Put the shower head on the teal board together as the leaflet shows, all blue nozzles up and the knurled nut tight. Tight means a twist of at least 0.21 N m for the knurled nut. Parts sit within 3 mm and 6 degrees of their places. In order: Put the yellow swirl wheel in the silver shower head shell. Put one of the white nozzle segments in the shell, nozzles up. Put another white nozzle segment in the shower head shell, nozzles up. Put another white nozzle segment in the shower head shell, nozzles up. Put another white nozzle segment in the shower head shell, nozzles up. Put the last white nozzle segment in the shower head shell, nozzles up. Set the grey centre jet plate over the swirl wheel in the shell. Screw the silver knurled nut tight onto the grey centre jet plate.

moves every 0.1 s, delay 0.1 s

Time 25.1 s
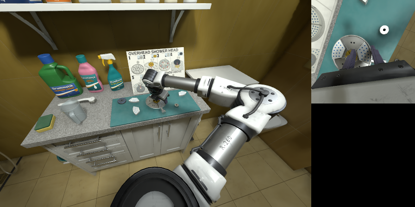C544 R513611376530590533573501432045e566549300

R537497528501508500500
R545502534501509499500
R547504536501509499500
R548505536501509499500
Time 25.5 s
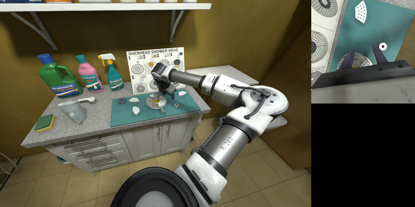C544 R528610387533589530566501425056e567551300

R547505535501510499500
R542504532501509499500
R535502527501507499500
R523500518501504499500
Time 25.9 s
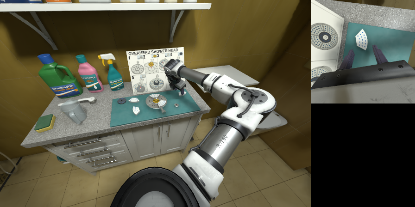C544 R546612400538589526556501417056e565555304

R512499509501502499500
R504500503
hold
hold
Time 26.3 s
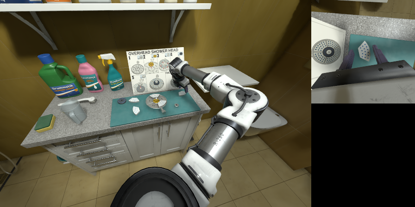C544 R551612404539588526553501415056e564555305

hold
hold
R500501500
R500503501
R500508501
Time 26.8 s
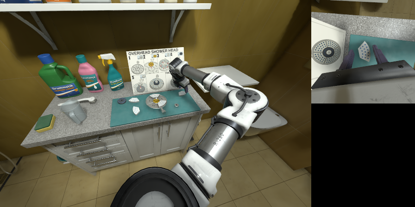C544 R551612404539588526553501415056e564556305

R499512500
R499514500
R500514500500500499478
R500510500
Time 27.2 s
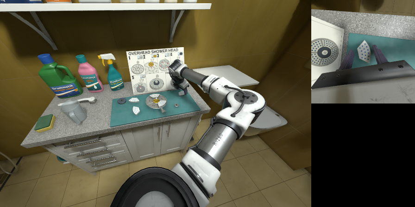C544 R550617404539588526553501415056e565558306

R500506500
hold
R500501500
hold
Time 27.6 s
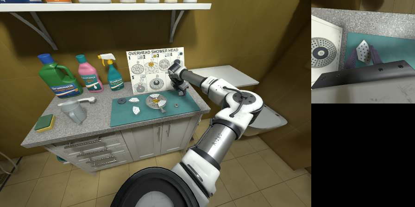C544 R550619404540588526553501415039e565558306

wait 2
R500495500
R499488500499499501500
R495477498498494501500
R489471496497489502500
R481476492495480503500
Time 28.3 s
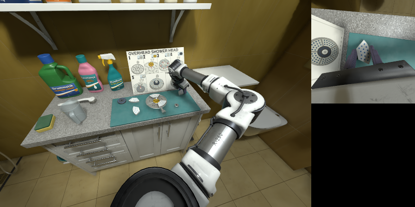C544 R549613403538589526558500418039e565555305

R474487490494473504500
R469497488494467504500
R468500487495465504500
R467500487497464504500e512512489
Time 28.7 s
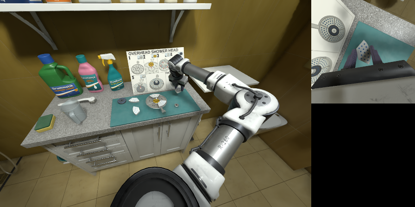C544 R539608399522592531584498446039e568555300

R467500487498464504500
R467500487500464503500
R467500487503464503500
R467500486505464502500
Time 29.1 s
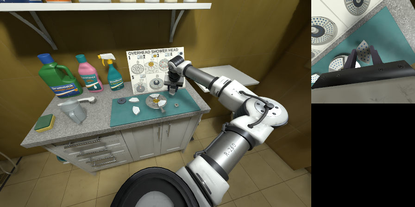C544 R525608394502593535600501493039e573560296

R468501487506465502500
R471504488507468501500
R475507490507474501500
R484506494505483501500
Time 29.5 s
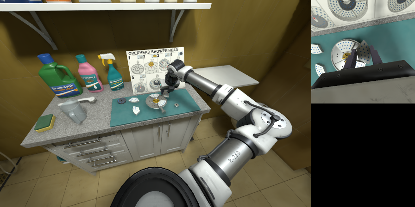C544 R513609389483590540592501538039e576567292

R491504497503490501500
hold
hold
hold
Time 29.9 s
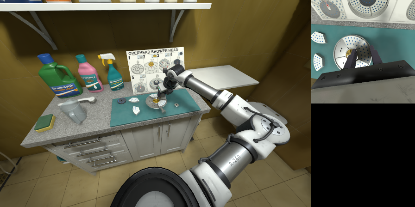C544 R510610388477588541587500550039e577569291

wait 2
R500501499499500500500
R500502499
R500505499499500501500
R500508500
R500510500
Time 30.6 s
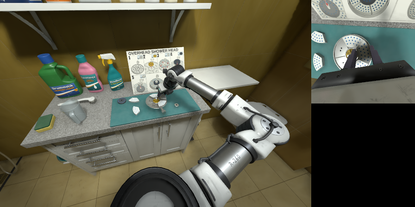C544 R510611388476589540587501550039e577570291

R500509500
R500507499
R500504499
R500502500
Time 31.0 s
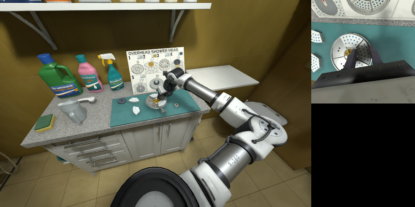C544 R510615388476589540587501550039e577572291

hold
hold
R500500500500500500510
R500500500500500500505
hold
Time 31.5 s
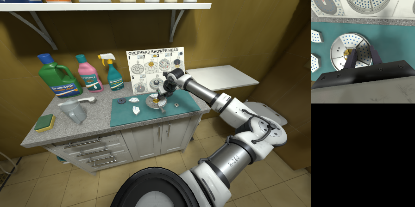C544 R510615388476588540587501550039e577572291

hold
hold
hold
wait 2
R500495500
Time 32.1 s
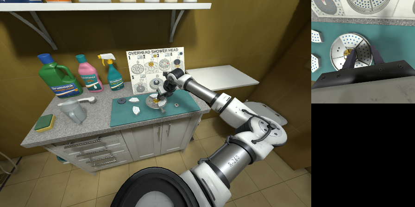C544 R510615388476589540587501549044e577572291

R500488500500500500512
R499478500
R497473500500498499500
R488476500499493498500
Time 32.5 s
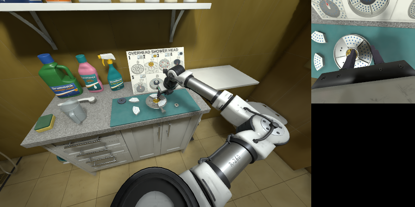C544 R509607388476589540586501550048e577568292

R477487499498487498500
R462495498498479497500
R451499497497472497500
R443501497498467497500
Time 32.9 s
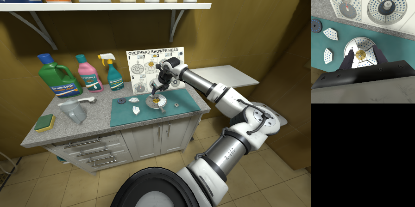C544 R496604387470591530570500571056e571566301

R441504497498465499500
R441509497499465501500
R442514497500466502500
R448517497501470503500
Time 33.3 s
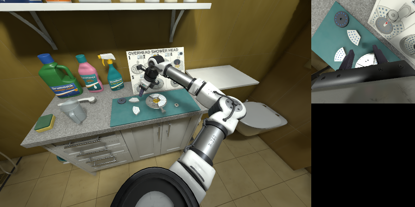C544 R472607386460591511529501596056e558571316

R457516498501475504500
R473510499501484503500
R485505499501492502500
R495500500501497501500
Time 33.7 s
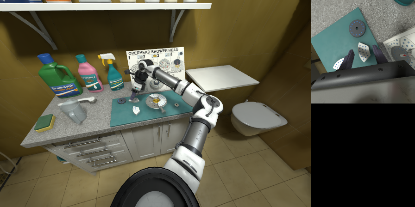C544 R460612386455589501504501600056e550576322

R499500500
hold
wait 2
R500501500
R500503500
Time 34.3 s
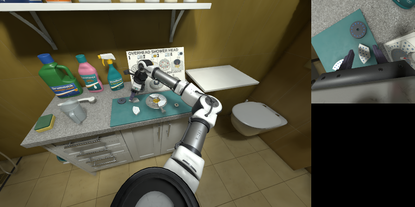C544 R459612386455589501503500600056e550576322

R500508499
R500512499
R499514498
R499514499500500500478
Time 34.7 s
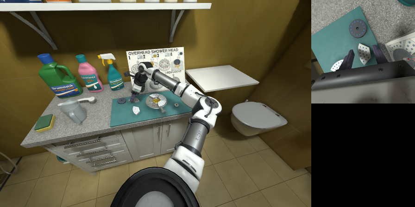C544 R459616385455589501503500600056e550579322

R500510499
R501506500
R500502500
hold
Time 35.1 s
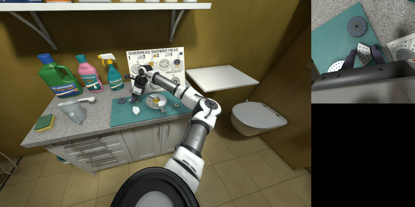C544 R459619385455589501503500600039e551580322

hold
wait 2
R500495500
R502489499
R508478497500502500500
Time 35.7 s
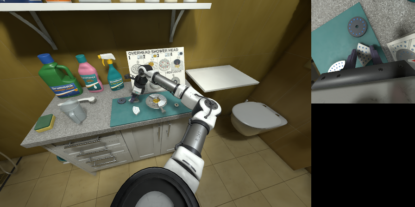C544 R459617385455589501503500600039e551579322

R517472493500506499500
R531476488500510499500
R543487482499514499500
R551495479499517500500e541501461
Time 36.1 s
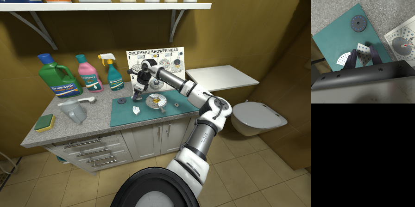C544 R471608380456590507516500599039e560574314

R552499478499517500500
R547505480499516501500
R540508484499513500500
R526507489499509500500
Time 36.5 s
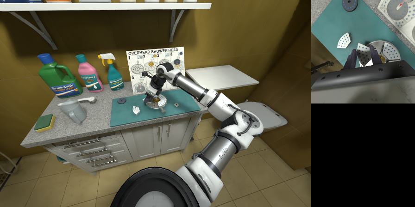C544 R489609372458589516537501593039e574576298

R514503494
R505501498500502500500
hold
R500500500500500500500
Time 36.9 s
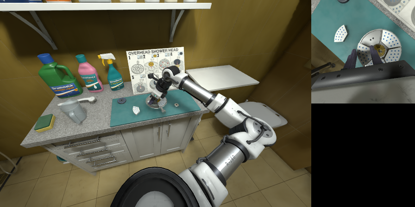C544 R493610371459589518542501591039e576576294

hold
hold
R500501501
R501502501
R501506501
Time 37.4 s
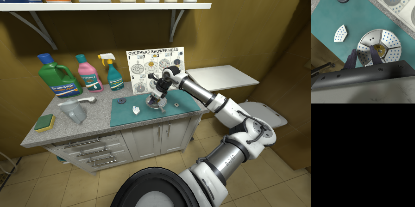C544 R493610371459589517541501591039e576577294

R501508501
R500510500
R500509500
R500507500
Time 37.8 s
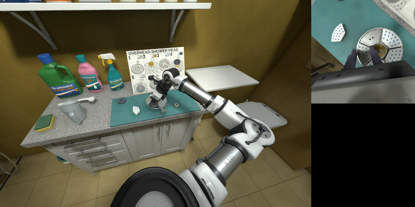C544 R493614371459589517541501591039e576578294

R500504500
hold
hold
R500500500500500500510
R500500500500500500505
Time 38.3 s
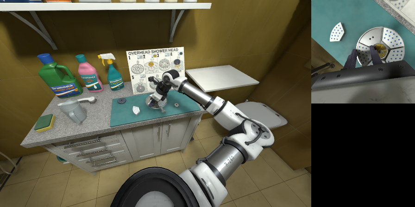C544 R493615371459589517541501591039e576579294

hold
hold
hold
hold
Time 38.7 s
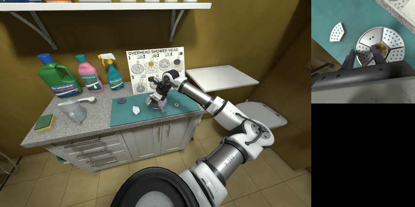C544 R493615371459589518541501591043e576579294

hold
hold
R500494500
R498489499500502500513
R494486498499506499500
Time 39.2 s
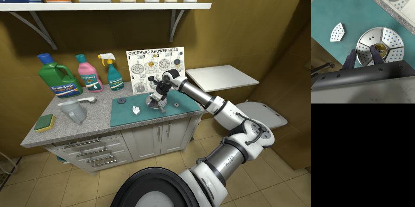C544 R493613371459589518542501591044e576578294

R487489496498512499500
R477493493498520498500
R468498490498528497500
R463500488498533497500
